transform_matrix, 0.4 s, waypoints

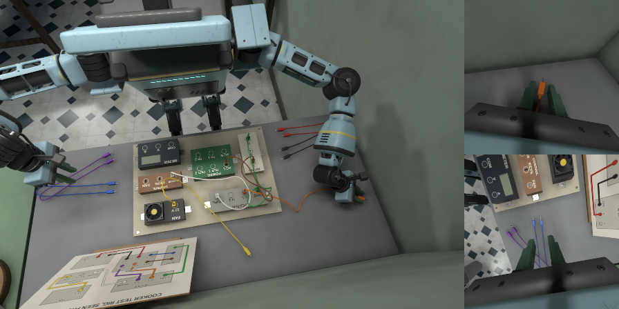R 400 -358 224, 0 18 -98, 100 0 1, 25. L 569 598 18, 33 73 -59, 91 -42 -1, 25. Base. Camera 719 82 932, -40 7 -91, 16 99 0
right matrix: -0.004 1.000 0.005 0.400 0.985 0.003 0.175 -0.358 0.175 0.005 -0.984 0.224; gripper: 0.025
left matrix: 0.256 0.908 0.333 0.569 0.537 -0.420 0.732 0.598 0.804 -0.008 -0.595 0.018; gripper: 0.025
base: 0.000 0.000 0.000

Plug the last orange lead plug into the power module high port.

right matrix: -0.004 1.000 0.005 0.400 0.984 0.003 0.175 -0.358 0.175 0.005 -0.984 0.224
left matrix: 0.256 0.908 0.333 0.569 0.537 -0.420 0.732 0.598 0.804 -0.009 -0.595 0.015
